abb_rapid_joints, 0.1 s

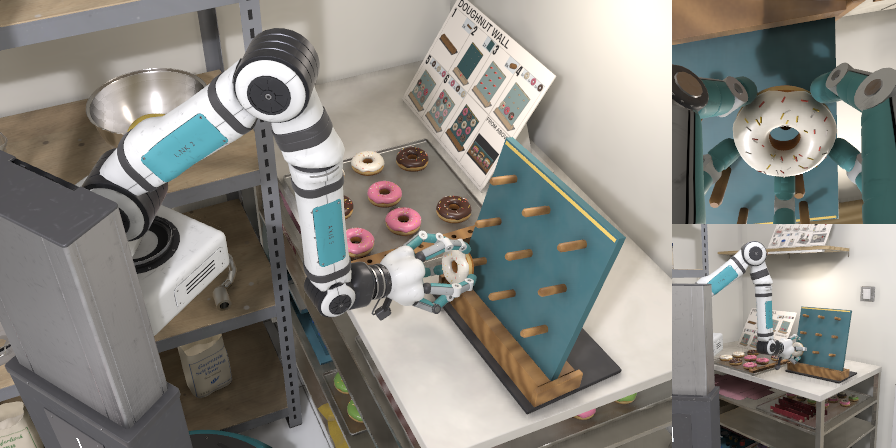R joints 67 43 135 -36 -75 -25, 398 -425 133, 83 -50 -23, 41 28 87, 72, tips 0 -44 146, 42 -14 147, 26 35 147, -26 36 147, -42 -14 146. Torso joints 734. Base. Camera -563 -835 1146, 62 43 -66, 54 -84 -3
MoveAbsJ [66.6,42.7,134.7,-35.8,-74.8,-25.4], vmax, fine, tool0;
g_MoveTo 72.0;
Set_thumb [0.0,-43.7,146.3];
Set_index [41.9,-14.5,147.0];
Set_middle [26.2,35.4,146.9];
Set_ring [-25.5,36.2,146.7];
Set_little [-41.6,-13.7,146.5];
Set_torso [733.9];
Set_base [0.0,0.0,0.0];

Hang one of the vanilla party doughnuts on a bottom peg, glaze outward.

MoveAbsJ [64.9,43.7,132.5,-34.3,-73.6,-24.7], vmax, fine, tool0;
g_MoveTo 57.4;
Set_thumb [0.0,-41.3,146.6];
Set_index [38.1,-13.7,146.4];
Set_middle [24.8,32.9,146.5];
Set_ring [-24.4,34.0,146.6];
Set_little [-39.5,-12.8,146.7];
